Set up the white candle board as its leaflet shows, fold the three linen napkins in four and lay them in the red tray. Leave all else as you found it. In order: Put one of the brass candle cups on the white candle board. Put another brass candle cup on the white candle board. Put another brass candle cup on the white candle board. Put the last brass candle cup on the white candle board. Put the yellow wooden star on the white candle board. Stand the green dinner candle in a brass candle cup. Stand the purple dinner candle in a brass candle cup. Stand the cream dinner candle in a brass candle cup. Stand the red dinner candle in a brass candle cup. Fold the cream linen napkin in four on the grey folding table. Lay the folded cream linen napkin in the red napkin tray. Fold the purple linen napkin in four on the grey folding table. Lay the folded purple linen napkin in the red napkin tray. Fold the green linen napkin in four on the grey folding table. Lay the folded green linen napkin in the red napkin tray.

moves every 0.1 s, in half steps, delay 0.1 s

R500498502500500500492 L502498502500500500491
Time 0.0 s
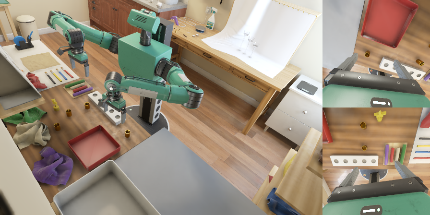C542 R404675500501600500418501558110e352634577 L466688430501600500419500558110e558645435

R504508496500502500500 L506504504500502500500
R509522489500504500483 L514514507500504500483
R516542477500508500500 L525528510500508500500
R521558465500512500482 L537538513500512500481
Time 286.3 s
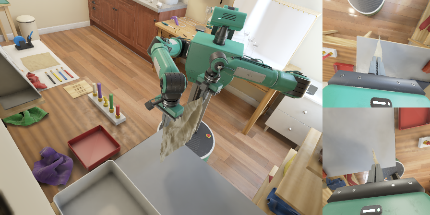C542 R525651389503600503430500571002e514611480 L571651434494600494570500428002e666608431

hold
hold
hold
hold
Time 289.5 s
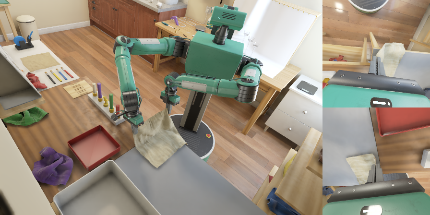C542 R492705419516598492432517571002e465631514 L539704464506598482569483429002e618628437

R467528538e482512531 L465528538
R469524534e484514527 L469524534
R476520528e486514525 L476520528
R482514521498500500500e491510513 L484514521
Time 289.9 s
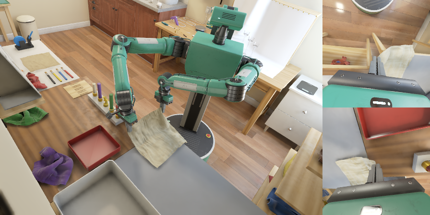C542 R485711427516598492432517571002e460634521 L531711472506598482569483429002e608633442

R491508513 L491510515
R497502508
hold
L502498500
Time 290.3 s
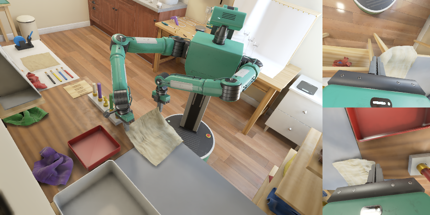C542 R481714430516598491432518571002e458635525 L528714476506598482569483429002e605634445

hold
hold
hold
R504496500
R504496498 L504498500
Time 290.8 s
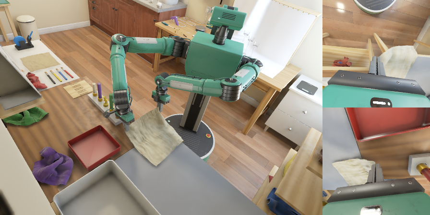C542 R482714430516598491432518571002e458635525 L528714476506598482569483429002e605634445

hold
L504498500
hold
hold
R510494495502500502500 L510494497502500502500
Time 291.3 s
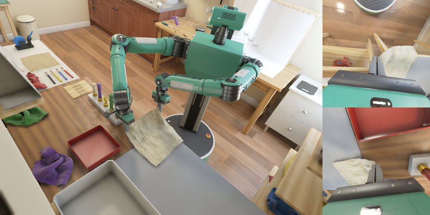C542 R482714430516598491432518571002e459635524 L528714475506598482569483429002e605634444

R519492489506500504500 L519492489504500504500
R528488480507498509500 L527488482508500507500
R532486474509500511500 L534486478511500509500
R536484473511500511500 L536484475511500511500e563498463
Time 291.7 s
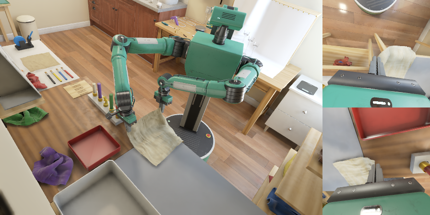C542 R485713427513599495431513571002e461633519 L532712473503599485569487429002e611634441

R538482471511500511500 L538484473511500511500e565498465
R538484471511500513500 L538486475511500511500e567504467
R538488469511500513500 L538490473511500511500
R539494467511500511500 L538496471511500511500
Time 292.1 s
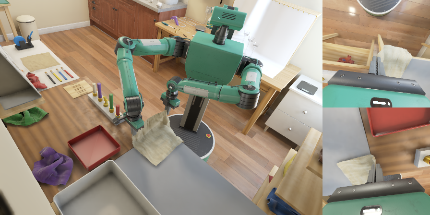C542 R493710421505600503430501572002e470630507 L539709467495600494570500429002e625634433

R539498467511500511500 L538500469511500511500
R536504469511498511500 L537504467511502511500
R536508469509498511500 L536508469511502511500
R537512467509500511500 L534510468509500511500
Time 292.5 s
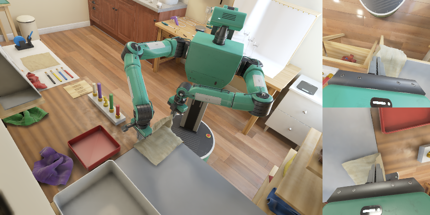C542 R501709413497599512431489571002e481630494 L547709460486599503569512429002e640638427

R535512466509500511500 L534512468509500511500
R535512466509500511500 L534514468509500511500e563522491
R535514466509500511500e582526444 L534516468509500511500
R534518468509500511500 L532520470509500509500
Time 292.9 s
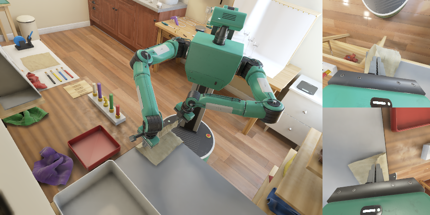C542 R509713404488597521432477570002e499636480 L555713452477597511568524430002e658644423

R532524470507500509500 L530526474508500507500
R528532474506500506500 L526532476506500504500
R524534476504500506500 L524534478504500504500
R522532480 L521530482504500504500
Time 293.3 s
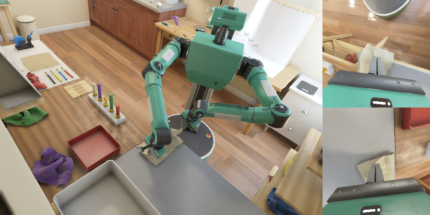C542 R515718398483595526434470568002e512642474 L561718446473595516566530432002e666649423

R521526484502498504500 L519524483504500504500
R515516489 L513518489
R510510497502500502500 L508512495
R502504502 L502504498
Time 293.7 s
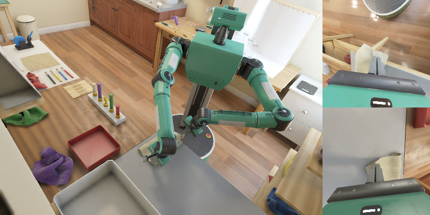C542 R520724393481594527434467567002e525651470 L565724442471594519565534432002e672654424

L500500500
hold
hold
hold
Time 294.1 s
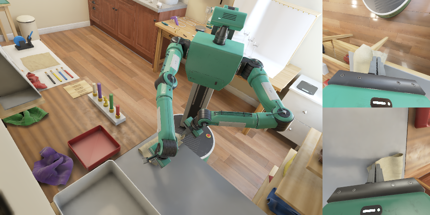C542 R520725393480594528434466567002e528653469 L565725442471594519565534432002e672654424

hold
L498498504
hold
hold
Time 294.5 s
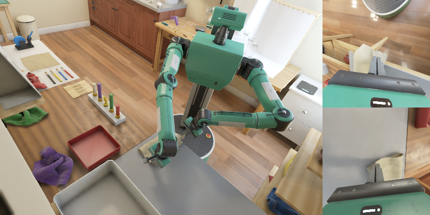C542 R520725393480594528434466567002e528653469 L565725442471594519565534432002e672654424

hold
R502500506 L500502502
R502504506 L500508502
R504508506 L502512502
R502510506 L502512502
